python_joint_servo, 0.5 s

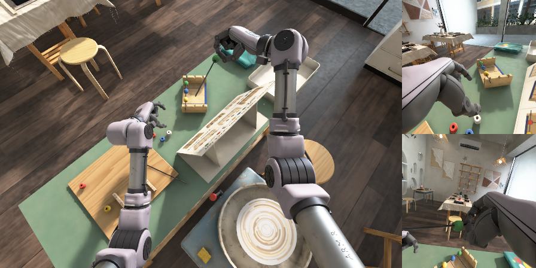R joints 52 -3 70 54 -72 -19, 722 -53 354, 10 66 -74, 75 44 49, 0, tips 15 38 109, 21 50 110, 5 44 67, -12 41 60, -27 39 54. L joints 17 -6 91 12 -58 17, 623 156 123, 21 -48 -85, -97 -19 -13, 39, tips 15 -9 124, 24 -83 126, 5 -43 74, -11 -40 66, -27 -38 59. Torso joints 555. Base. Head 0 65. Camera 221 0 806, 43 0 -90, 0 -100 0
right.servo_j([0.904, -0.044, 1.222, 0.935, -1.263, -0.327])
right.gripper.move(0.000)
right.move_thumb(0.015, 0.038, 0.109)
right.move_index(0.021, 0.050, 0.110)
right.move_middle(0.005, 0.044, 0.067)
right.move_ring(-0.012, 0.041, 0.060)
right.move_little(-0.027, 0.039, 0.054)
left.servo_j([0.300, -0.108, 1.585, 0.216, -1.010, 0.298])
left.gripper.move(0.039)
left.move_thumb(0.015, -0.009, 0.124)
left.move_index(0.024, -0.083, 0.126)
left.move_middle(0.005, -0.043, 0.074)
left.move_ring(-0.011, -0.040, 0.066)
left.move_little(-0.027, -0.038, 0.059)
torso.move(0.555)
base.move(0.000, 0.000, 0.000)
head.move(0.000, 1.128)

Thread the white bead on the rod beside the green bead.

right.move_thumb(0.018, 0.042, 0.107)
right.move_index(0.021, 0.046, 0.107)
right.move_ring(-0.011, 0.041, 0.060)
left.servo_j([0.255, -0.131, 1.486, 0.128, -0.991, 0.365])
left.gripper.move(0.040)
left.move_ring(-0.012, -0.040, 0.066)
